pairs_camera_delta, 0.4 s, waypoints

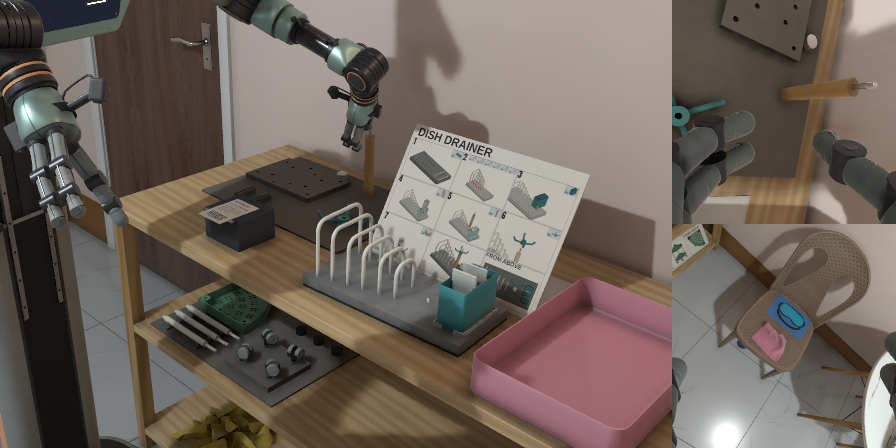R -269 -13 886, 47 88 -7, -10 -3 -100, 126, tips 0 -75 146, 12 74 147, -12 74 147. L 56 -205 1825, -3 45 89, 49 -77 41, 38, tips 0 28 146, 12 -27 147, -12 -27 147. Base. Camera 1606, 1 -90 -43

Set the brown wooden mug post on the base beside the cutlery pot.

R: position x=+0 y=+0 z=+0 thumb thumb_x=+0 thumb_y=+0 thumb_z=+0 index index_x=+0 index_y=+0 index_z=+0 middle middle_x=+0 middle_y=+0 middle_z=+0 | L: position x=+6 y=-12 z=+30 rotation rx=+3.1 ry=+12.8 rz=+22.5 grip=+1 thumb thumb_x=+0 thumb_y=+0 thumb_z=+0 index index_x=+0 index_y=+0 index_z=+0 middle middle_x=+0 middle_y=+0 middle_z=+0 | base forward=+0 left=+0 turn_left=+0.0
